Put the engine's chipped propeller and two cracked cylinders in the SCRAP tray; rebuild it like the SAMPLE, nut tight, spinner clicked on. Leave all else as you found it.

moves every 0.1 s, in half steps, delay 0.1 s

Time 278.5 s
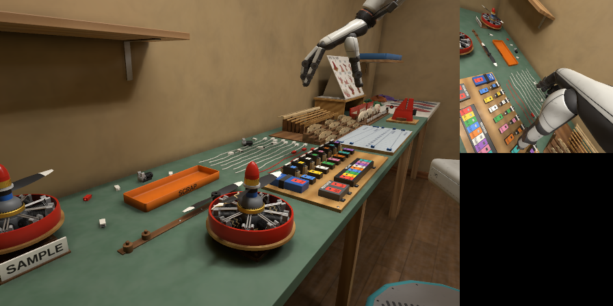C517 R583514494500600500401500517136t521485675i530648677m506649678r482650673l460647646e695438428

hold
R500504500
R500514500e500514500
R502528501e500530500
R502540501e500540500
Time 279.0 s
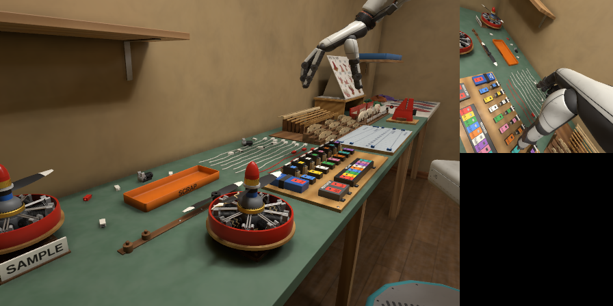C517 R583516494500600500401500517136t521485675i530648677m506649678r482650673l460647646e695438428

R500548500e500540500
R500548500e500540500
R501544498e500542500
R500536500e501540498
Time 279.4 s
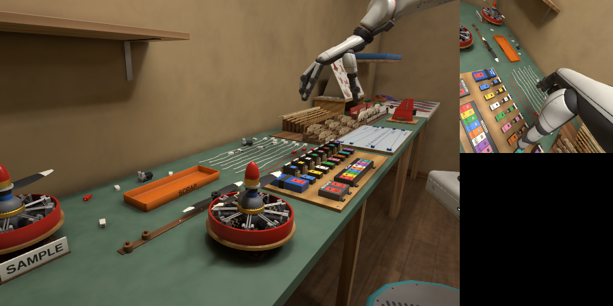C517 R583527494500600500401500517136t521485675i530648677m506649678r482650673l460647646e695447429

R500538500e500540500
R502540501e500540500
R503538499e501540498
R501538498e501542498
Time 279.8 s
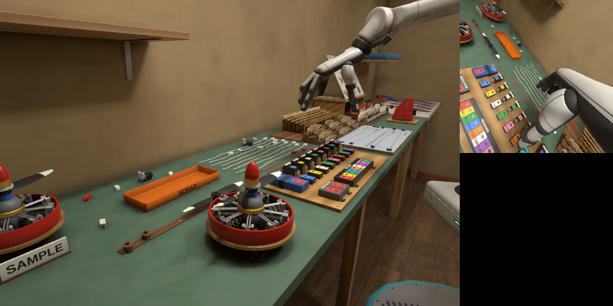C517 R583535494500600500401500517136t521485675i530648677m506649678r482650673l460647646e695456429

R500540500e500542500
R500542500e500542500
R500536500e500540500
R500528500e501540498
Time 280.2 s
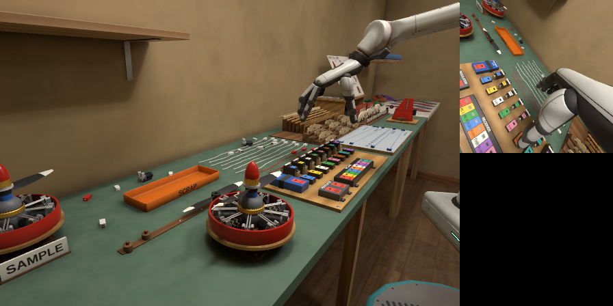C517 R583543494500600500401500517136t521485675i530648677m506649678r482650673l460647646e695465429

R502514501e501528498
R502502501
hold
hold
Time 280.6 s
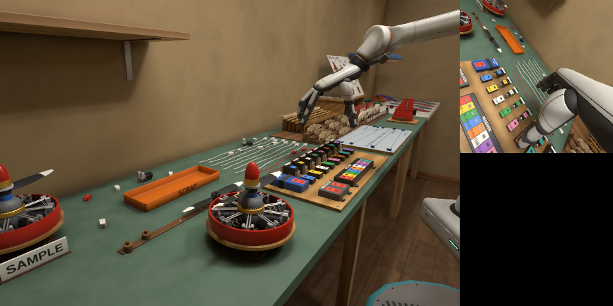C517 R583547494499600500401499517136t521485675i530648677m506649678r482650673l460647646e696471428

hold
hold
B502503496
B506511486
B513523473
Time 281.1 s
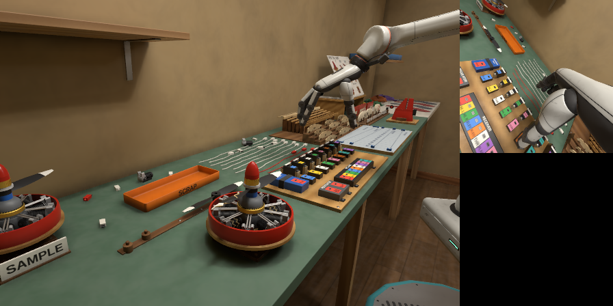C517 R583547494500600500401500517136t521484675i530648677m506649678r482650673l460647646e695471428

B519534460
B525542449
B529548440
B533552434
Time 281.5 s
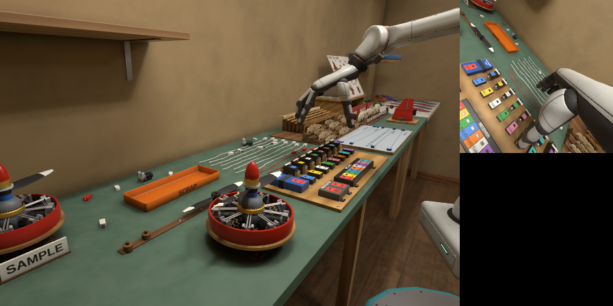C517 R581547495499600500404499528136t521484675i530648677m506649678r482650673l460647646e685471417

B533553433
B534553432
B531549437
B527544443
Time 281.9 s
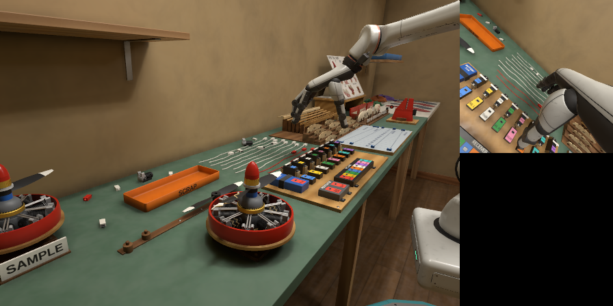C517 R577547498499600500410500544136t521484675i530648677m506649678r482650673l460647646e663471401

B522537453
B516528465
B510518477
hold
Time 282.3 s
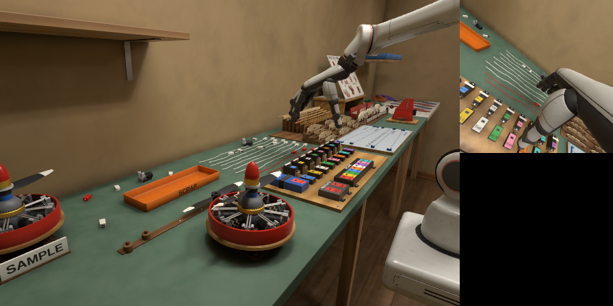C517 R574547501500600500419500559136t521484675i530648677m506649678r482650673l460647646e645471393

hold
B500500500
hold
Ri501500500m501500500r500485502l500497502
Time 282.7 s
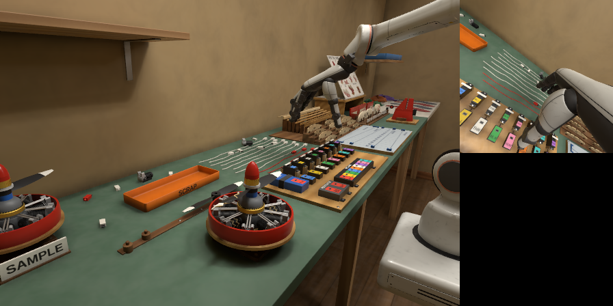C517 R574547502500600500420500560136t521484675i530648677m506649678r482650673l460647646e643471392

Ri503500500m502500500r501441491l502469509
Ri503500500m503500500r502417458l509424494
Rr503434425l510416453
Rr501474440l505452435
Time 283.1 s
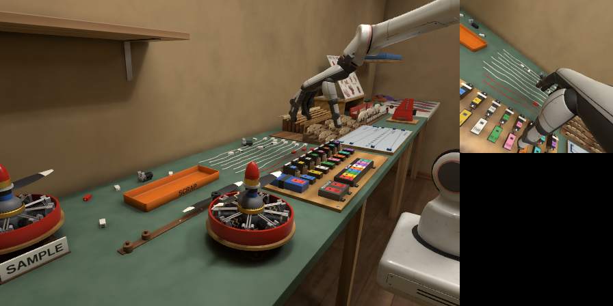C517 R574547502500600500420500560136t521485675i533648677m508649678r483584658l464604654e643471392

Rr501495474l502489452
Rr501500497l500501485
Ri501498501r501500494l501501494
R485498483500502500500t500506501i501491501m500494500
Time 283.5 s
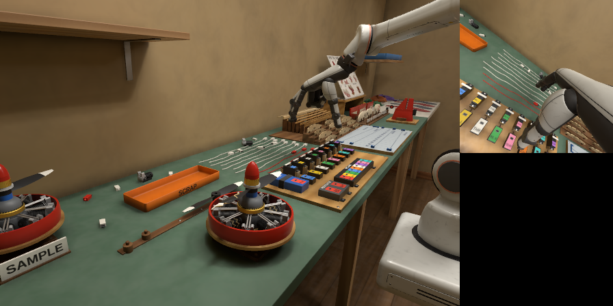C517 R574547502500600500420500560136t521484675i533648677m509649678r485557600l469555589e643471392

R460494455500504500500t500511502i500486501m500488500r500500496
R439490432500506500500t500512501i500489500m500488500
R429488419500508500500t500512500i500490500m500488500
R427488413500508500500t500510500i500489500m500488500
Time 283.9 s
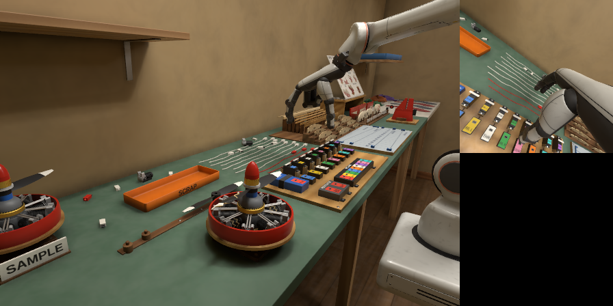C517 R566546493500600500422500563120t521495677i533634678m509638678r486557594l470556585e647472389

R430488410500506500500t500511500i500490500m500488500
R436488411499506502500t500511500i500490500m500488500
R436488407499508502500t500510500i500489500m500488500
R440490405499508502500t500510500i500489500m500488500
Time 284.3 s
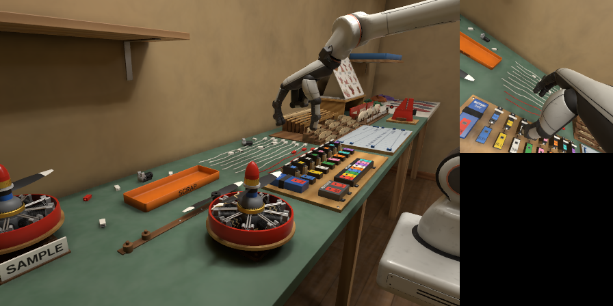C517 R551544474501600501426500567091t522510677i534621678m509622678r486557594l470556585e656473388

R443490404499508502500t500509500i500489500m500488500
R445488403496508502500t500509500i500488500m500488500
R448488400496508502500t500510500i500494500m500489500
R450492399497508501500t500510500i500494500m500495500
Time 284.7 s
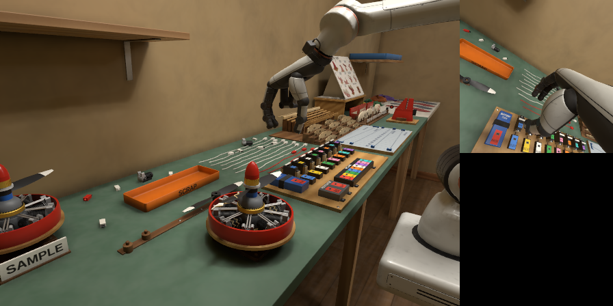C517 R539541453500600501430499572063t522522677i534606678m509606678r486557594l470556585e661473396

R453492399497506501500t500499500i500498500m500499500
R457490396497506501500t501511498i499490498m500493498r500500498l500500498
R463490395497508501500t500503500i500498500m500498500r500500499l500500499
R465492395496508500500t500504500
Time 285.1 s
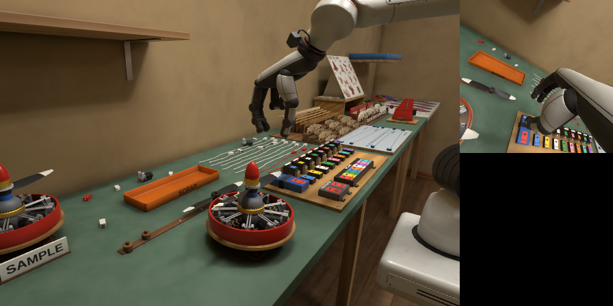C517 R528539431499600502435498576048t522529677i533598678m509599677r486557594l470556584e657472404

R468492394497506498500t500511498i500497499m500496499r500500499l500500499
R471492393497506498500t499501500i500501500m500501500r500500501l500500501
R475492391496508500500
R475492394496508500500
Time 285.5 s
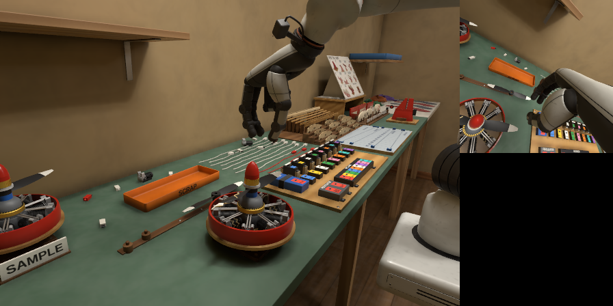C517 R521537408499600502440498580035t522539675i533596677m509595677r486557593l469556584e646470406

R475492398497506498500
R478494412497506498500
R484496435
R493496460496502500500
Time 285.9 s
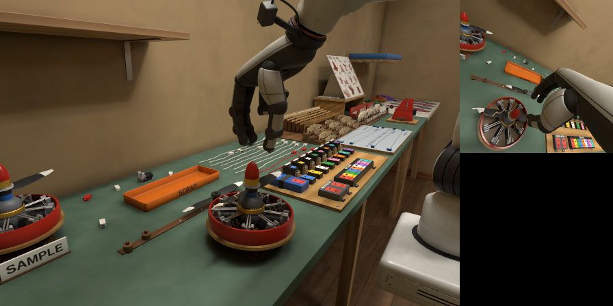C517 R516535388499600501444499583043t521534677i533599678m509599678r486557594l469556585e633470402

hold
R502500501498500499500
hold
hold
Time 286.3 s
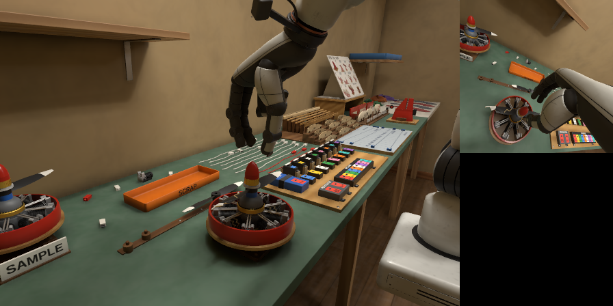C517 R515535381500600500445499584043t521534677i533599678m509599678r486557594l469556585e630470401

hold
R502498501
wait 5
R502498504
hold
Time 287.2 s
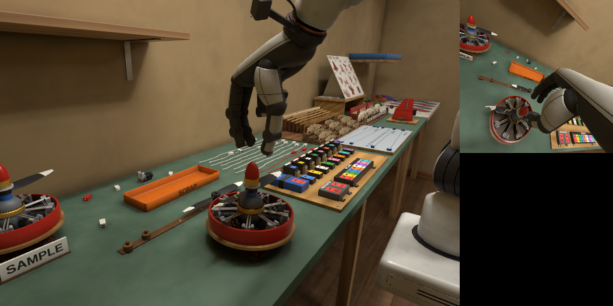C517 R514535381500600500445500584043t521534677i533599678m509599678r486557594l469556585e629470401

hold
hold
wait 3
R499524494
R495550490
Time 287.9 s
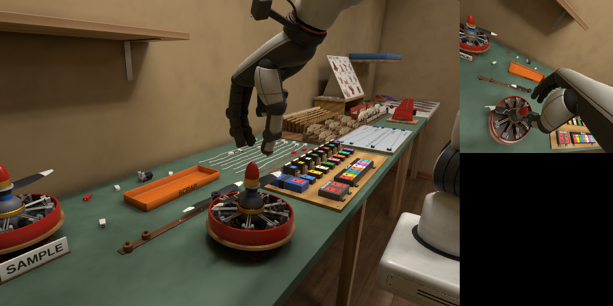C517 R514535381500600500445500584043t521534677i533599678m509599678r486557594l469556585e630470401

R494556491
R498542496
R501534498
R502526501
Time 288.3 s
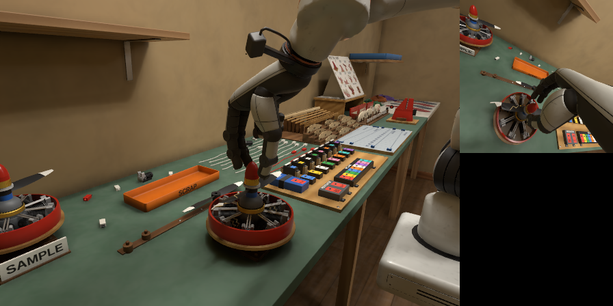C517 R513546379500600500445500584043t521534677i533599678m509599678r486557594l469556585e627470400

R502514501
hold
R502498501
hold
Rt500503500i500497500m500498500
Rt500505500i500495500m500495500
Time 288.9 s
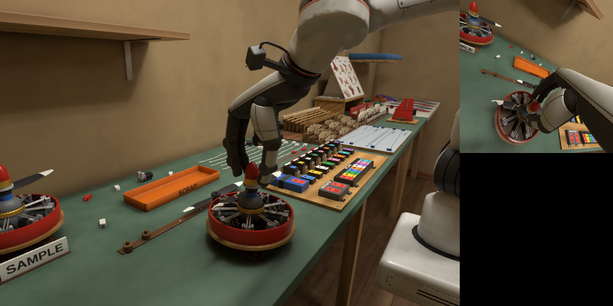C517 R513549379500600500445500584043t521534677i533599678m509599678r486557594l469556585e627471399

Ri500495500
Rt500504500i500495500m500495500
Rt500504500i500495500m500496500
Rt500504500i500494500m500495500
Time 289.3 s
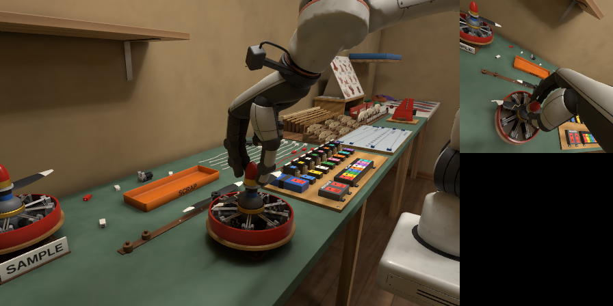C517 R513549379500600500445500584033t521539677i533593678m509593678r486557594l469556585e627471399

Rt500504500i500494500m500495500
Rt500504500i500494500m500495500
Rt500504500i500497500m500495500
Rt500500499m500499500
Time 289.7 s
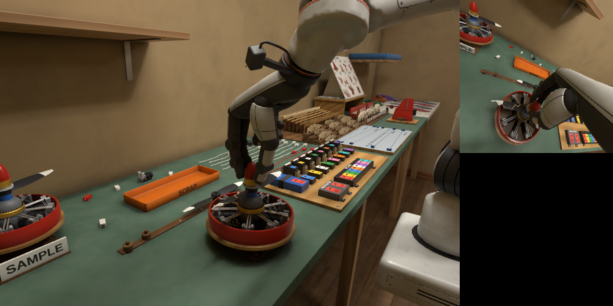C517 R513549379500600500445500584022t521544677i534586679m509588678r486557594l469556585e627471399

Rt502518494i498490496m500492496r500500498l501500498
Rt504535487i497481493m499484492r500500496l501501496
Rt506547479i496475490m499477489r500500496
R502496501m499478489r500500496l501501496
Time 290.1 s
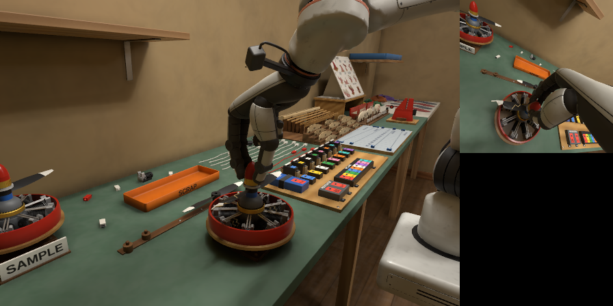C517 R513549379500600500445500584017t521547676i534584678m509586677r486557592l470556583e627471399

R502492501m499477489r500500496l501501497
R502486501r500501496l501501497
R501480503r500501496l500501497
R501470503
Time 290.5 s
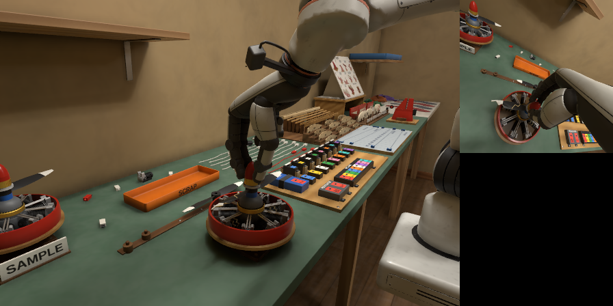C517 R513548379500600500445500584016t522548676i535584678m509586678r486558586l470558578e627471399

R502472501r500501496l500501497
R502474501
R502474501i494475489r499501497l500501497
R502484501
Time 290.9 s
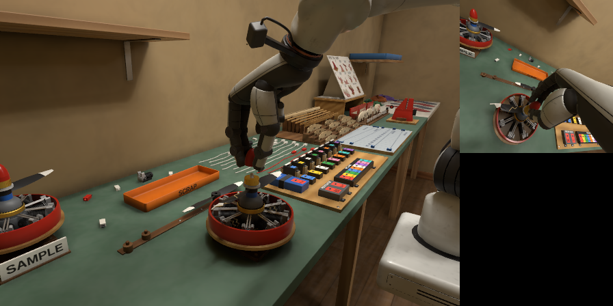C517 R513543379500600500445500584016t522548676i535584678m509586678r486558582l470559574e628470400

Rr499502498
hold
hold
R467516496t505543481i496476490m498478489r500502499
R434534488t504536485i497480492m498482491l500500499
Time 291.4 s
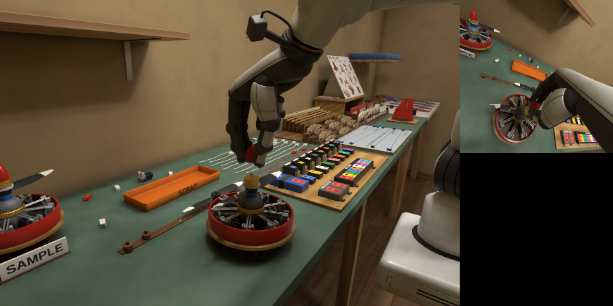C517 R513541379500600500445500584016t522548676i534584678m509586678r486560580l469560573e628470400

R413550484t503529489i497483494m499485493
R407552486t502523492i496487495m500488495
R405552485t502520494i497488496m500490496
R402554482t502518494i497489496
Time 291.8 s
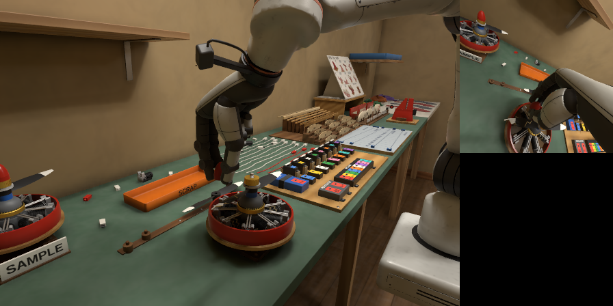C517 R496550376501600501445500584016t522547676i534584678m508586678r486562579l468560572e611475393

R404552483t502517495m500491496
R405552485t501516496i498490497m500492497
R405550485t501515496i498491497
R411548483m500493497
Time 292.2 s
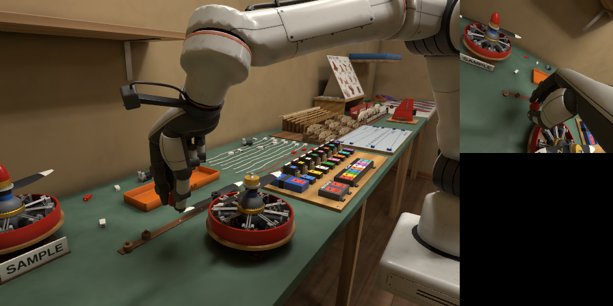C517 R475562372502600500445500584018t522546676i534584678m508586677r486562579l468560572e591485386

R428538487
R449528491t501515496i499492497
R474512495
hold
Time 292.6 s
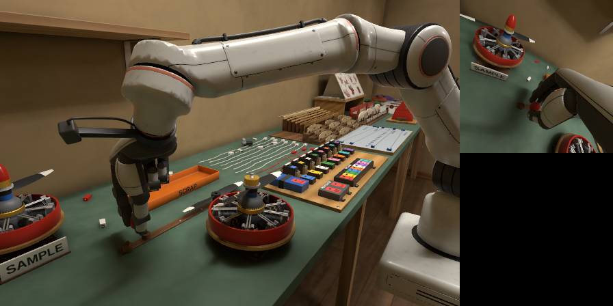C517 R459571369502600500445500584018t521546676i534584678m508586678r486562579l468560572e576499381

hold
hold
R502498501499500502500
hold
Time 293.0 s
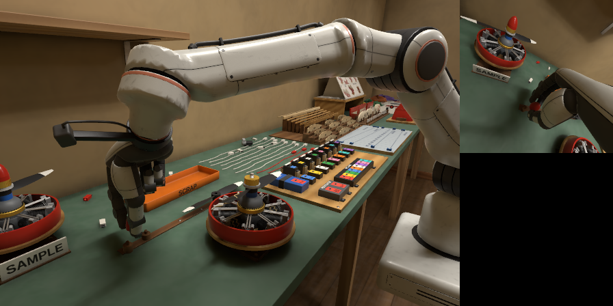C517 R458571369500600500445500584018t521546676i534584678m509586677r486562579l468560572e576499381

hold
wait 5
R501496498
hold
R503496499
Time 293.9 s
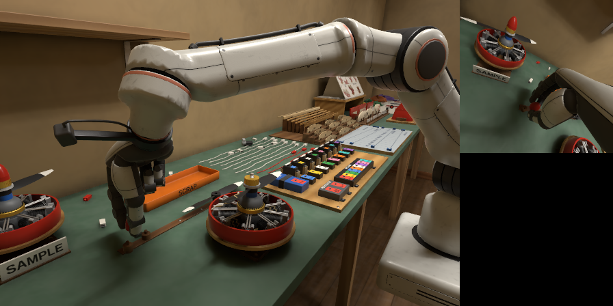C517 R457571369500600500445500584018t521546676i534584678m509586677r486562579l468560572e576499381

hold
hold
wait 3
R493510493
R484524488
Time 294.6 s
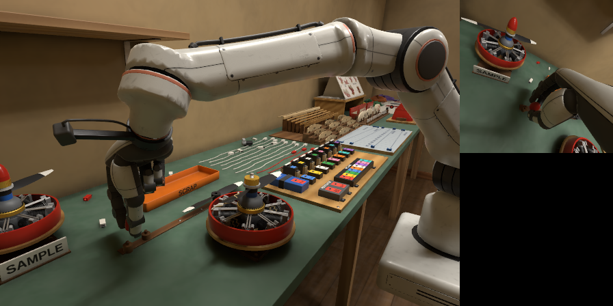C517 R457571368500600500445500584018t521546676i534584678m509586677r486562579l468560572e576499381

R488532490
R496526495500500500500
R503520499
R502516501
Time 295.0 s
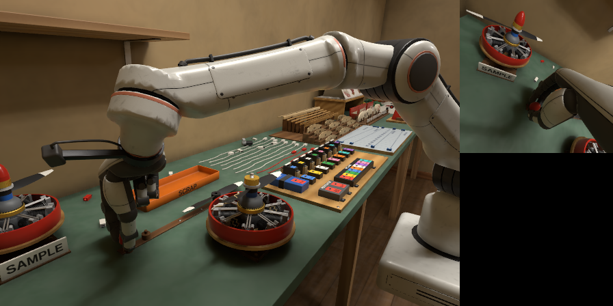C517 R455577366500600500445500584018t521546676i534584678m509586677r486562579l468560572e573503380

R502510501
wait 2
Rt501507498i499496499m500497499
Rt500499500i500499500m500499500
Ri500501500m500501500
Rt500499500i500502500m500502500
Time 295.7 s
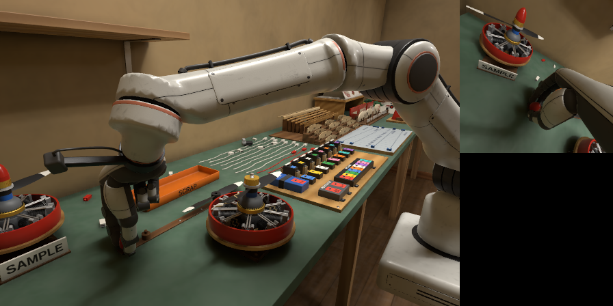C517 R455579366500600500445500584020t521544677i534584678m509586678r486562579l468560572e573504380

Rt500499500i500503500m500503500
Rt500498500i500503500m500503500
Rt500492500i500510500m500508500r500498505l501498505
Rt500491500i500512500m500510500l500498504
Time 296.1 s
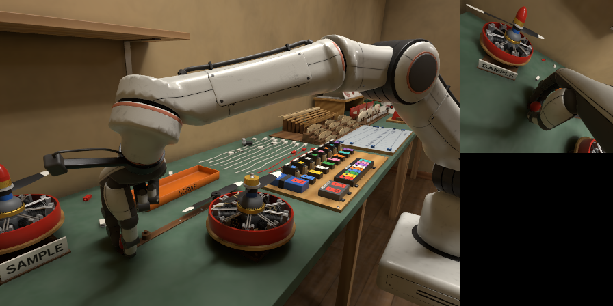C517 R455580366500600500445500584026t521542677i534588678m509590678r486561579l468560572e572504379

Rr500497509l501497507
Rr500499506l501499503
Rr500501505l501500502
Rr500500503l501500502
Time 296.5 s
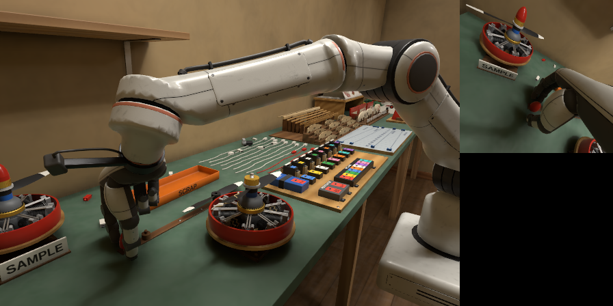C517 R455580366500600500445500584044t521534677i534599678m509599678r486558589l469556579e573504379

R503482502r500500503
R503458502l500500502
R512432503i499500500r500499502l500500502
R527418506500502500500l500500502
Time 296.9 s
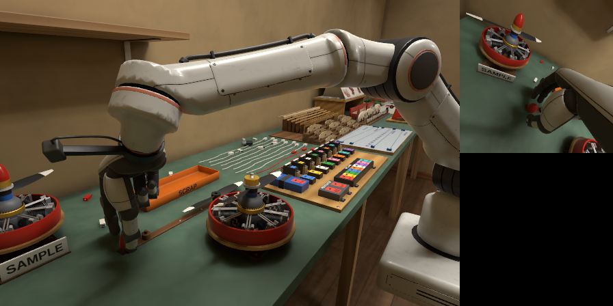C517 R455574367500600500445500584044t521534677i534599678m509599678r486559592l469556581e573503380

R550418511500504500500r500499501l501500502
R577436516500506500500r500499501l501500502
R596452521501508498500l501499502
R603458521501508498500
